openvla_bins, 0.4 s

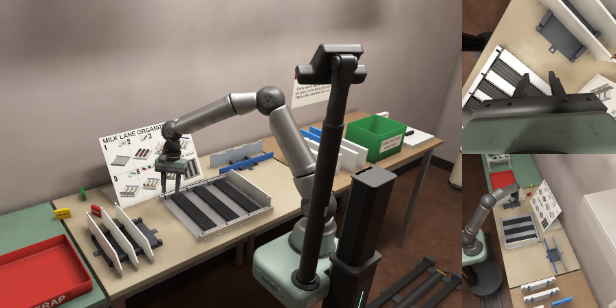R -224 133 1408, -7 96 27, -99 -10 11, 40. Base. Camera 917, 5 -89 -45

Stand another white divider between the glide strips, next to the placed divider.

73 144 91 133 42 84 92 128 128 128
